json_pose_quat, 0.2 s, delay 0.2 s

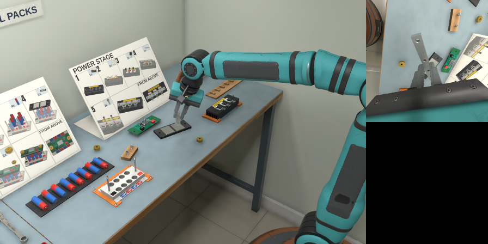R 408 442 138, 19 25 -95, 19 94 29, 15. Camera -718 566 850, 83 -10 -55, -13 -99 -1
{"arm": {"position": [0.408, 0.442, 0.138], "rotation": [0.080, 0.107, 0.981, 0.139], "gripper": 0.015}}

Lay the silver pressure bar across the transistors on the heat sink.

{"arm": {"position": [0.495, 0.351, 0.132], "rotation": [0.094, 0.241, 0.958, 0.125], "gripper": 0.008}}
